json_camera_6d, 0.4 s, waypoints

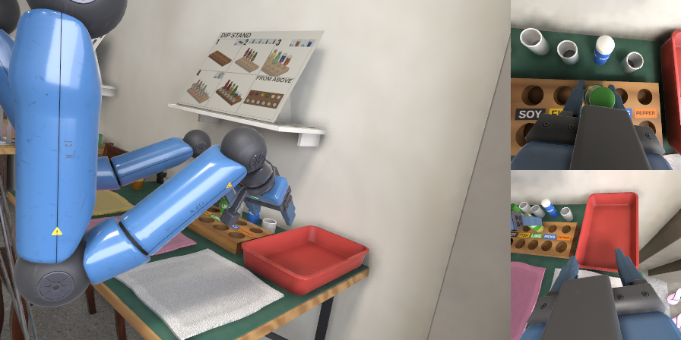R 37 89 767, 25 55 80, 88 22 -43, 70. L -75 101 1078, 36 76 54, 63 23 -74, 42. Base. Camera 384, 15 -97 -19
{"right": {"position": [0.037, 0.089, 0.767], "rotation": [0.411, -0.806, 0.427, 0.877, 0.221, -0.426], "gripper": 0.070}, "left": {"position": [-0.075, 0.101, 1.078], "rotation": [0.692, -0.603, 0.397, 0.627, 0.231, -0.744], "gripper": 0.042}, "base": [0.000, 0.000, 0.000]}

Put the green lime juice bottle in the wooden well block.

{"right": {"position": [0.037, 0.090, 0.767], "rotation": [0.414, -0.803, 0.428, 0.875, 0.221, -0.431], "gripper": 0.070}, "left": {"position": [-0.075, 0.102, 1.078], "rotation": [0.697, -0.598, 0.396, 0.627, 0.239, -0.742], "gripper": 0.056}, "base": [0.000, 0.000, 0.000]}
